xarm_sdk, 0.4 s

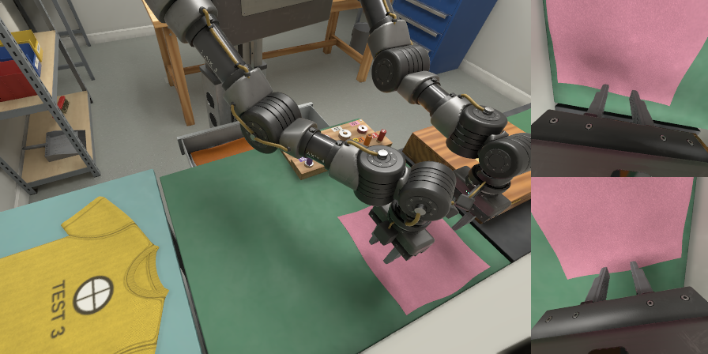R 641 -73 848, 0 0 -100, 99 -17 0, 38. L 677 127 848, 0 0 -100, -99 17 0, 38. Base. Camera 714 -448 1406, -52 38 -76, 57 82 2
right.set_servo_cartesian([640.7, -72.9, 848.3, -179.9, -0.2, 80.1])
right.set_gripper_position(293)
left.set_servo_cartesian([676.9, 127.3, 847.7, 179.8, -0.1, -99.8])
left.set_gripper_position(293)
base.move(0.0, 0.0, 0.0)

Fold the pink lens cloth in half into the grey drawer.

right.set_servo_cartesian([639.3, -73.8, 826.1, -179.9, -0.2, 80.1])
left.set_servo_cartesian([675.2, 128.6, 825.7, 180.1, 0.2, -99.9])
base.move(0.1, 0.0, 0.0)
